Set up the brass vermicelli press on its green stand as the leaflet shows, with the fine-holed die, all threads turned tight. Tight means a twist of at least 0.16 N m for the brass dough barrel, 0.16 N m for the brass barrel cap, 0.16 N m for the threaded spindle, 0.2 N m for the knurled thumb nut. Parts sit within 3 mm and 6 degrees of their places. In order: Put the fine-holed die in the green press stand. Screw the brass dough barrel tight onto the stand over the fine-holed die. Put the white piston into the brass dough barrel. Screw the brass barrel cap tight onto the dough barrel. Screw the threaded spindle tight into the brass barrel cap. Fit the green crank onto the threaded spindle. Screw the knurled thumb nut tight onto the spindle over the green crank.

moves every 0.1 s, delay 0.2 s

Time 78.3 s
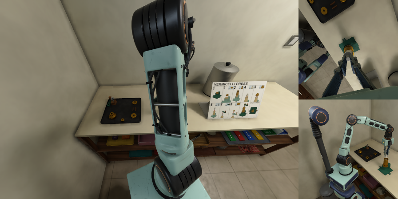C545 R546611378500600500521500598014e506510306 E478545

hold
R500500500
R499501500
R497504502
R494508503
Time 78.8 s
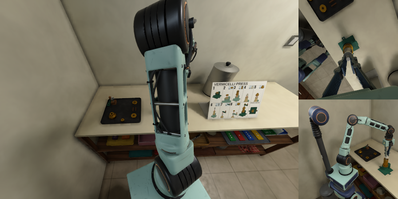C545 R547612378500600500521500598014e506511306 E478545

R494512503
R495512502
R498510501
R500508501
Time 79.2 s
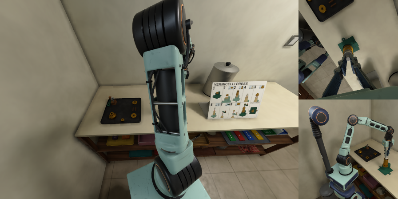C545 R545616379500600500521500598014e505512308 E478545

R500507500
R500506500
R500506500
R500506500
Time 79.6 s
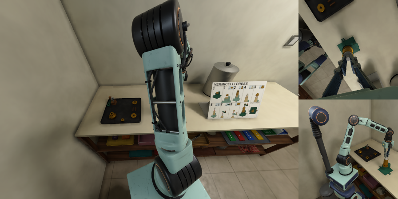C545 R545619379500600500521500598014e505513310 E478545

R500506500
R499506500
R499505500
R500504500
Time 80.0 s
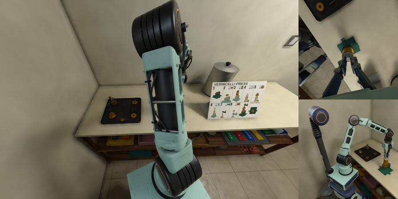C545 R545622379500600500521500598014e504513311 E478545

hold
R500501500
hold
hold
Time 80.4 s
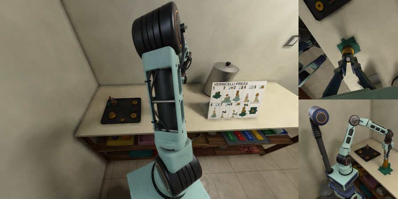C545 R545623379500600500521500598014e504514311 E478545

R500500501500500500515
hold
R500500500
hold
R499497500500499500500
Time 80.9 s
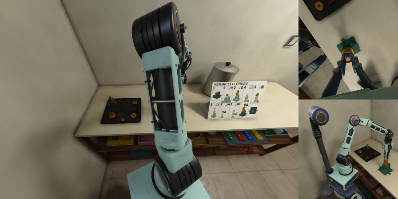C545 R545624380500600500521500598030e504514311 E478545

R499491500500497500500
R493481499500491500540
R483472497500483500540
R468470496500477500540
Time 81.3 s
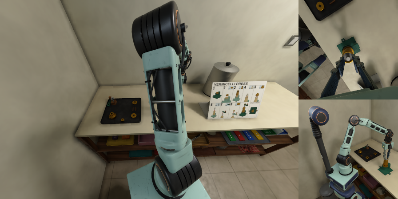C545 R544621379500600500518500598030e505512309 E478545

R453475495500474500537
R443486495500472500500
R439500494500472500500
R437511495500471500500
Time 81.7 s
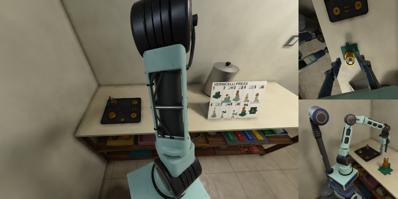C545 R528609378500600501483499598072e505507298 E478545

R438518495499471500500
R440523495499472500500e480505503
R441526495500472500500
R442529495500472501500
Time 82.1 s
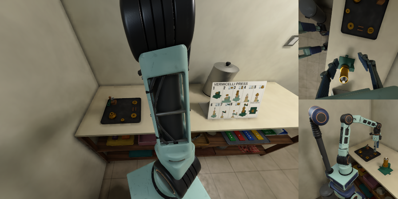C545 R501615376500600500443500582075e498508296 E478545

R443531495500471501500
R445531496501472501500
R443531496501472501500
R444531496500472500500
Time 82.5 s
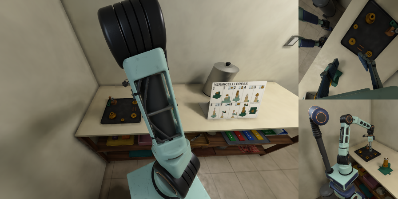C545 R476628374500600500414501550075e489513301 E478545

R444531497500472500500
R443530497501472501500
R443527496501472501500
R445524496501471501500
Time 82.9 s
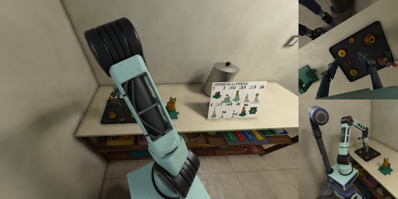C545 R452641373501600500401501510075e478522307 E478545

R450521498500472501500
R461516499500475501500
R476511499501481501500
R489506499501489501500
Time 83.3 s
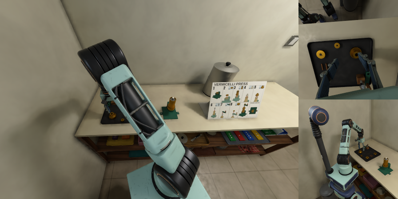C545 R429652372500600500405500468075e468532312 E478545

R496502500
hold
hold
R501500500500500500500
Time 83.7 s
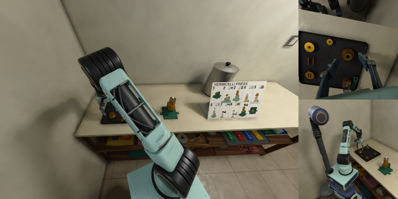C545 R424654372500600500411500455075e467533313 E478545

hold
R501502501
R501506501
R501510500
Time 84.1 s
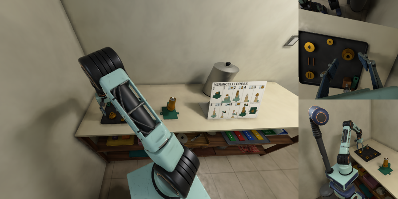C545 R425654372500600500411500455075e467533313 E478545

R500513500
R500515500
R500517500
R500518500
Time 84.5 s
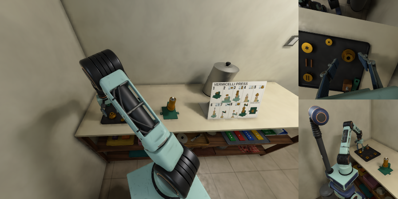C545 R425660372500600500411500455075e466536315 E478545

R500516500
R500512500
R500508500
R500504500
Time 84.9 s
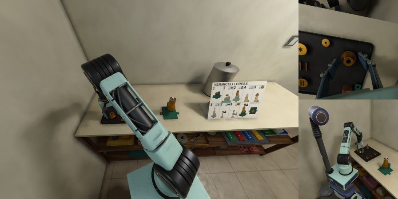C545 R425667372500600500411500455075e465540317 E478545

hold
R500500500500500500468
hold
hold
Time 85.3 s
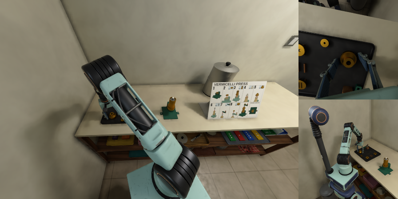C545 R425668372500600500411500455073e464540317 E478545

hold
hold
hold
hold
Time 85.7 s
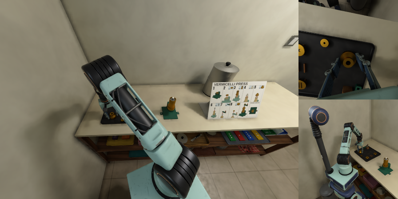C545 R425668372500600500411500455056e464540317 E478545

hold
R501494500500498500500
R503486500500494500500
R509474500500487500500
R517465499500481500500e519475492
R529459499500475500500
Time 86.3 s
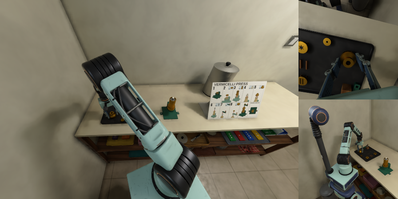C545 R428660372500600500418500443056e468536316 E478545

R541459499500472499500
R550464500499471499500
R554470500499470499500
R558476501500470499500
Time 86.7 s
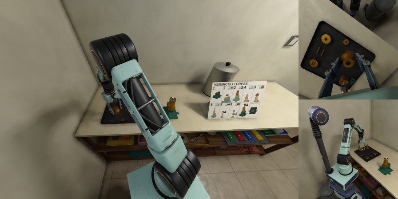C545 R443645372499600500444500417056e482522312 E478545

R560480502500470499500
R562484502500470499500
R563487503500470499500
R563489503500470499500
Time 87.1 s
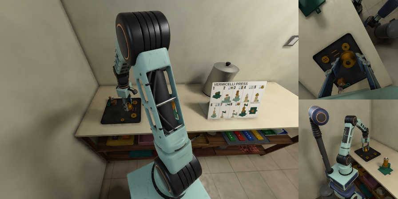C545 R468636372499600501485500401056e499513307 E478545

R562491503499470499500
R563491503500470498500
R562489504500471499500
R561487504500471499500
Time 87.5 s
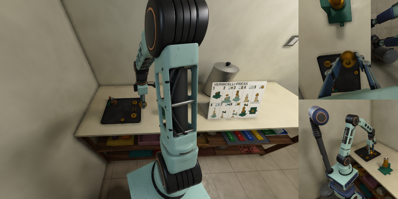C545 R495632372499600500529500404056e512509303 E478545

R561485505500470499500
R558481504500470499500
R557477504500469499500
R551478504500470499500
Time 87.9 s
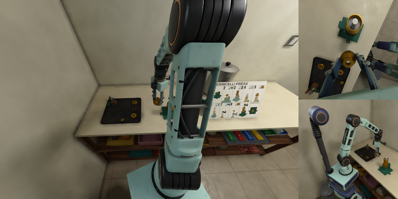C545 R522625374499600500567501426056e522507300 E478545

R542480504500471499500
R529486503500476499500
R516493501500484499500
R507497501500491499500
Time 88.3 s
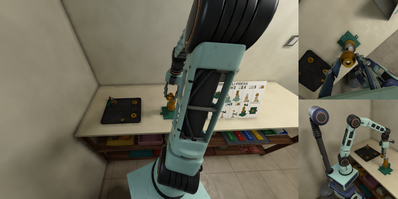C545 R540617375499600500591501459056e527506298 E478545

hold
hold
hold
R504505505501501500500
R507510509
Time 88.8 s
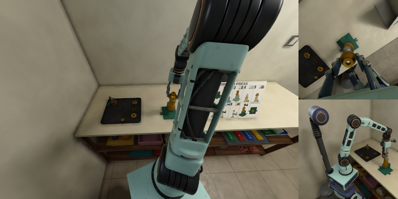C545 R542616375500600500594500467056e528506298 E478545

R507514510
R505514508
R502511504
R501507501
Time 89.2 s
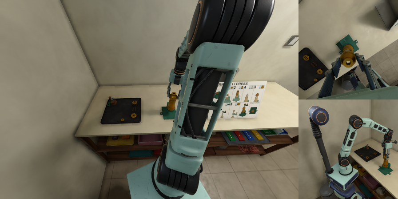C545 R544621379500600500594500466056e530509303 E478545

R500506500
R500506500
R500505500
R500503500500502500500
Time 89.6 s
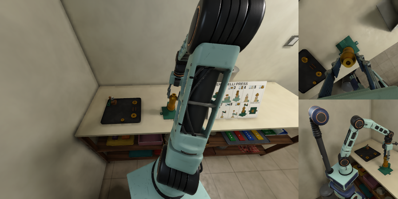C545 R545625379500600500594500466056e531509305 E478545

R500502500500512500500
R500502500500525500500
R500502500500539500500
R500502500500550501500
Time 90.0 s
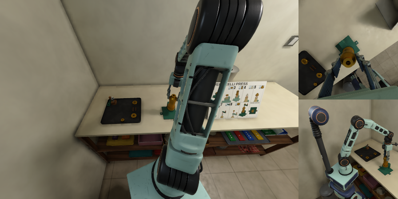C545 R544625379500600500586500450056e530509305 E478545

R500501500500555501500
R500501500500556501500
R500501500501555501500e488501502
R500501500501554501500
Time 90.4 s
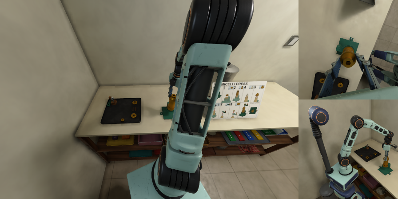C545 R544625379500600500525500403056e526510306 E478545

R500501500500556500500
R500500500500555500500
R500500500500555501500
R500500500500555501500
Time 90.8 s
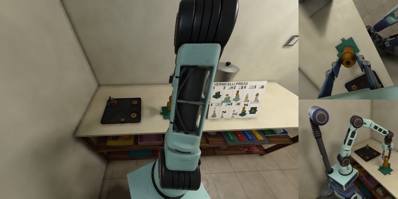C545 R544625379500600500455500410056e522510307 E478545

R500500500500555501500
R500500500500555501500
R500500500500554501500
R500500500500556501500
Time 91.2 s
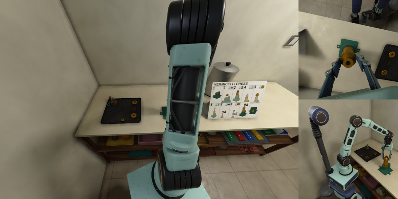C545 R545625379500600500404501471056e518510307 E478545

R500500500500555502500
R500500500500556502500e487503505
R500500500500555501500
R500500500501555501500
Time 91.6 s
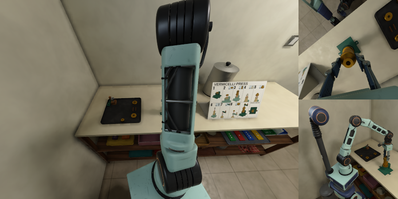C545 R545625379500600500414500551056e513511309 E478545

R500500500501555501500
R500501500500555501500
R500501500500554500500
R500501500500555500500
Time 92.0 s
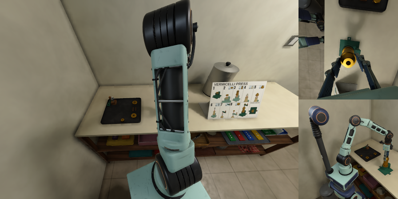C545 R544626379500600500479500598056e508513311 E478545

R500501500500555500500
R500501500500554501500e481509507
R500501500500555501500
R500501500499556500500
